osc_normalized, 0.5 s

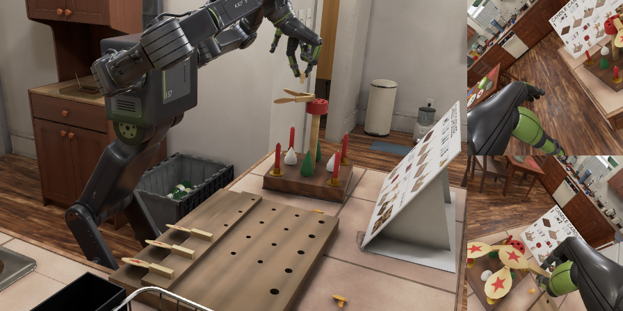R 503 -52 334, 1 1 -100, 90 43 1, 2, tips 15 34 124, 16 55 125, 6 45 63, -10 43 56, -22 42 51. L 340 340 321, 0 0 -100, -100 0 0, 96, tips 15 12 123, 21 -106 124, 4 -106 125, -13 -107 122, -28 -104 102. Base. Camera 813 -1186 563, -37 85 -37, 91 41 3

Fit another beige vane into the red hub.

[0.116, 0.564, -0.030, 0.009, 0.008, -0.477, 1.00, 0.000, 0.000, 0.000, 0.000, 0.000, 0.000, 0.000, 0.000, 0.000, 0.000, 0.000, 0.000, 0.000, 0.000, 0.000, 0.000, 0.005, -0.001, 0.000, 0.000, 0.000, -1.00, 0.000, 0.000, 0.000, 0.000, 0.000, 0.000, 0.000, 0.000, 0.000, 0.000, 0.000, 0.000, 0.000, 0.000, 0.000, 0.000, 0.000, 0.000]
